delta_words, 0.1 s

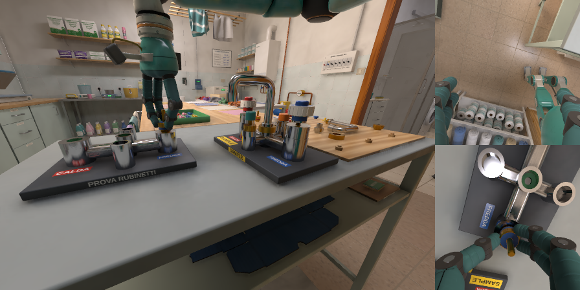R -115 64 329, -4 100 5, -73 -6 68, 17, tips 0 -17 145, 12 16 146, -12 18 146. L -421 -107 -172, 0 100 0, 79 0 62, 126, tips 0 75 145, 12 -74 147, -12 -74 147. Base. Head -38 20. Camera 1009, 0 34 94, 100 0 0

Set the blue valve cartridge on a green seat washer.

R left 1 down 1 cw 29 close 15t500520491i500483493m500483493 L right 0 B500500500 E501500
